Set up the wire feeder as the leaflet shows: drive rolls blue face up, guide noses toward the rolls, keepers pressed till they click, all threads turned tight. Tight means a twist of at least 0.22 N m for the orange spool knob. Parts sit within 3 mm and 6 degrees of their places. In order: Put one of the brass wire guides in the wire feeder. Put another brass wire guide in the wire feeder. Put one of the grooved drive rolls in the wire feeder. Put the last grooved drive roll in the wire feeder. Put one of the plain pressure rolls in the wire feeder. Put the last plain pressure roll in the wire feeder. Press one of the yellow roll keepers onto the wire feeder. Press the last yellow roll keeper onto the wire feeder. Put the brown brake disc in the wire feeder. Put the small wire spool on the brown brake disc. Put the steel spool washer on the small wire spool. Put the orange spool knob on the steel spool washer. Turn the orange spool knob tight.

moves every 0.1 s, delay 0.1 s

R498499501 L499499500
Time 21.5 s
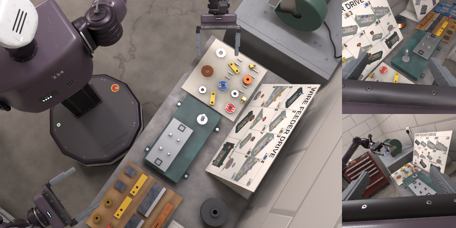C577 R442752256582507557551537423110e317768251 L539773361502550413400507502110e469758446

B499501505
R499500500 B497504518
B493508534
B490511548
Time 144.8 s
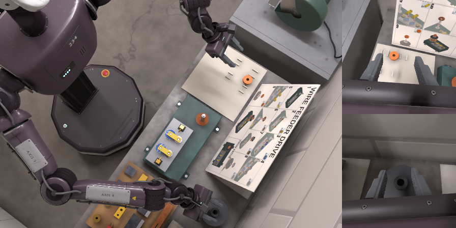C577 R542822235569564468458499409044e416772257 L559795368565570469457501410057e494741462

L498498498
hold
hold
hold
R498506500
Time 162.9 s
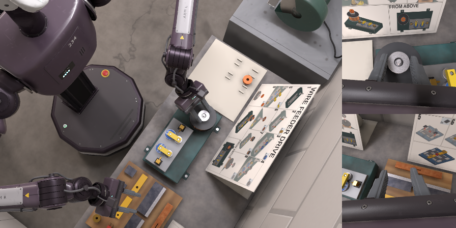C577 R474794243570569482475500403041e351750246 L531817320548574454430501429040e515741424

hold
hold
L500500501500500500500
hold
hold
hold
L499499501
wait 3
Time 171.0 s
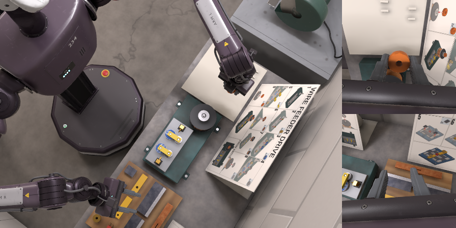C577 R474794243570569482475500403041e351750246 L553807342500600500581500441037e513722404

L464498469500483500500e495493480
L464507468500483500500e497501478
L466512471500485500500e499507479
L471513476499487500500
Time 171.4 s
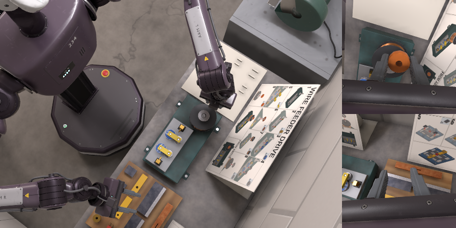C577 R474794243570569482475500403041e351750246 L536808327500600501594500466037e511719394

L479512484499491500500
L488510491500495501500
L495506497
hold
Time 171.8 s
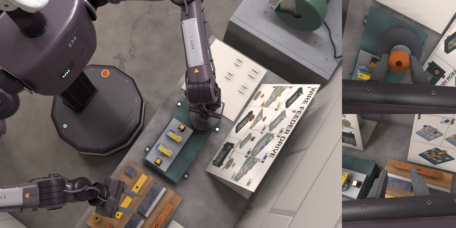C577 R474794243570569482475500403041e351750246 L530813321500600501597501475037e511722391

L499499502499500500500
hold
L500499502
hold
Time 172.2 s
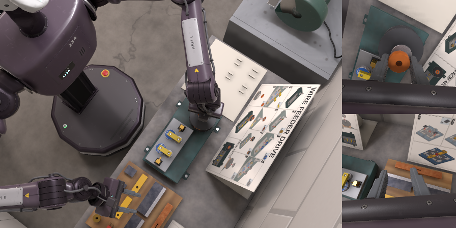C577 R474794243570569482475500403041e351750246 L530813321500600500597500475037e511723391

hold
L500500502
L501500502
hold
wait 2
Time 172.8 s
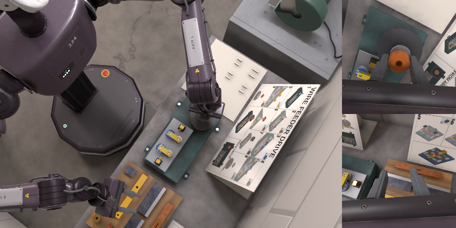C577 R474794243570569482475500403041e351750246 L530813321499600500597501475037e511723391

L500500501500500499500
L501500502
L501501502
L500502502
L500503502
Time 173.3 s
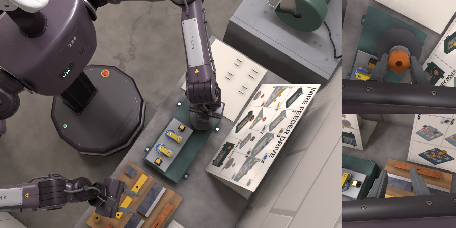C577 R474794243570569482475500403041e351750246 L531813321500600500597500475037e511723391

L500503501
L500503501
L499504502
L499503502
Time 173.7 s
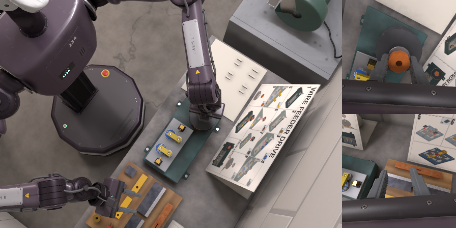C577 R474794243570569482475500403041e351750246 L531815321500600500597500475037e511724390

hold
hold
L500501502500508500500
L500501502500518500500
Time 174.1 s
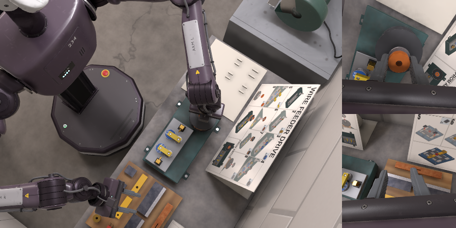C577 R474794243570569482475500403041e351750246 L531816321500600500596500473037e512724390

L500501502500531500500
L500501502500544500500e495490494
L500501502500550500500
L500501502500550500500
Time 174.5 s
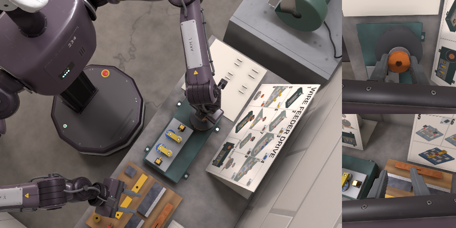C577 R474794243570569482475500403041e351750246 L531816321500600500569500428037e510721390

L500501502500550500500e497496496
L500501502500551499500e500502498
L500501502500550500500
L500501502500550500500e500502498
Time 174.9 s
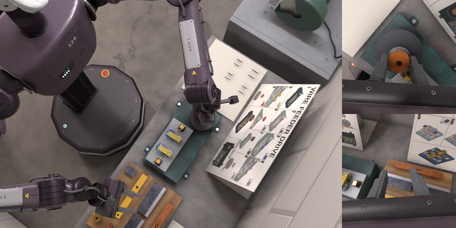C577 R474794243570569482475500403041e351750246 L531816321500600500500500400037e509719389

L500501502500551500500
L500501502500550500500e501504498
L500501502499550500500
L500501502500550500500e499500497
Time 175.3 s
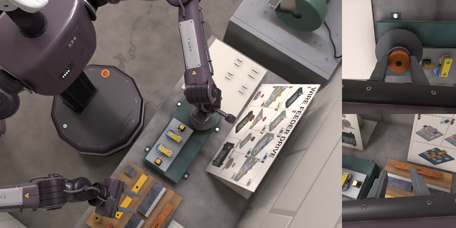C577 R474794243570569482475500403041e351750246 L531816321500600500431500428037e509719389

L500500501500551500500e500503498
L500500501499550500500
L500500501499550500500e500502498
L499500501500550500500e501504497
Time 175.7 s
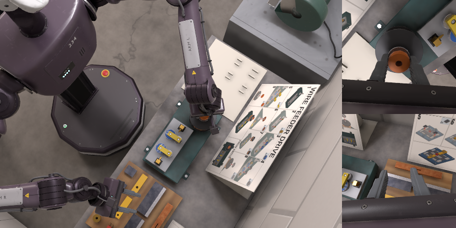C577 R474794243570569482475500403041e351750246 L531816321500600500400500497037e509718389

L499500501500550500500e501503498
L499500501500550500500e500502498
L499500502500550500500
L499500502500550500500e497496495
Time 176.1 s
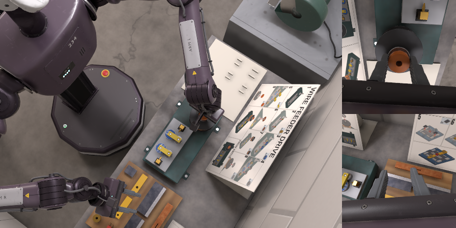C577 R474794243570569482475500403041e351750246 L531816321500600500426500567037e509719389

L499500502500550500500
L499500502500547500510
L499500502500529500508
L499500502500510500500
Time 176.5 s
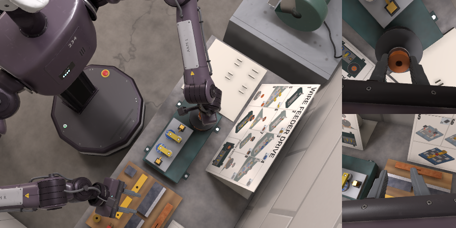C577 R474794243570569482475500403041e351750246 L531816321500600500488500599037e507715387

hold
hold
hold
hold
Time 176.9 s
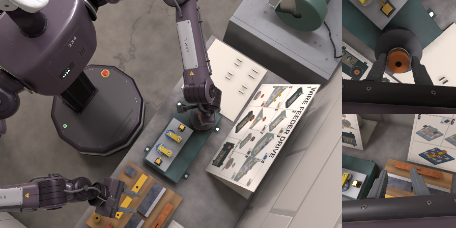C577 R474794243570569482475500403041e351750246 L531816321500600500491500600045e507715387

hold
L500499501500476500500
L500499501500453500500
L500500502500447500500
L500500502500446500500
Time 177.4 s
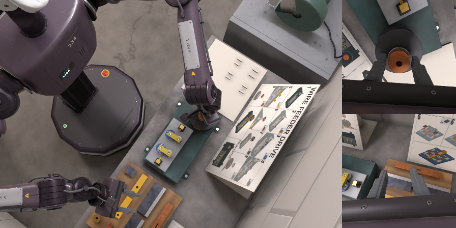C577 R474794243570569482475500403041e351750246 L531816321500600500448500585045e508717388

L499499502500446499500
L499499501500446499500
L499500501500446500500
L500500502500446500500e502508499
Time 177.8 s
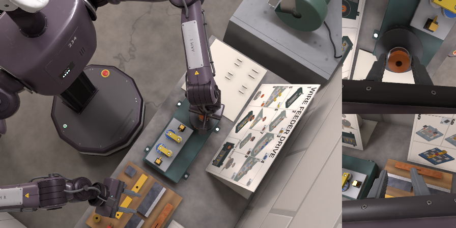C577 R474794243570569482475500403041e351750246 L531816321500600501402500519045e511723390

L500499502500446499500e500502498
L499499501500446499500e499500497
L499500501500446500500e499501496
L499500502500446500500e499500497
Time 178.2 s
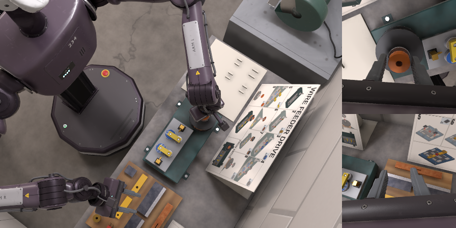C577 R474794243570569482475500403041e351750246 L531816321500600501426501432045e512725390

L500499502500446499500e500502498
L500499501500446499500e499500497
L499500501500446500500e499500496
L499499501500446500500e499500497
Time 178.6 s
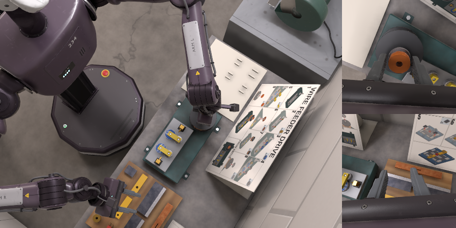C577 R474794243570569482475500403041e351750246 L531816321500600501490501401045e511725390

L500499502500446500500e500503498
L499500502500446500500e500502497
L499500502500445500500e499499497
L499499501500446499500
